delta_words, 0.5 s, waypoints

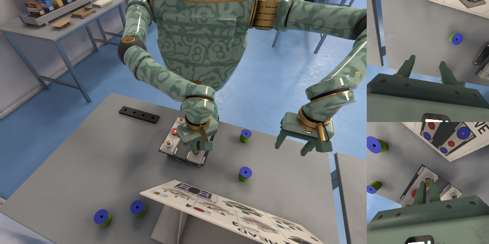R 29 522 336, 0 100 -1, -89 -1 -45, 11. L 314 488 309, 0 100 -1, -93 1 36, 62. Base. Camera 655, -2 76 65, 100 3 0

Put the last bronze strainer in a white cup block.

R down 13 close 11 L right 0 B500500500
